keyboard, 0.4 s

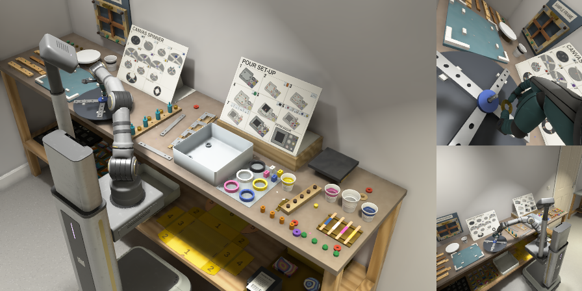R -554 1300 2109, 0 100 -1, 1 1 100, 10, tips 14 24 90, 15 54 92, 5 38 54. Base. Camera 2248, 0 61 79, 100 1 0

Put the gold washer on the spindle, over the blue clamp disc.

> a15 f5 w7 q2 x10 thumb 1 0 1
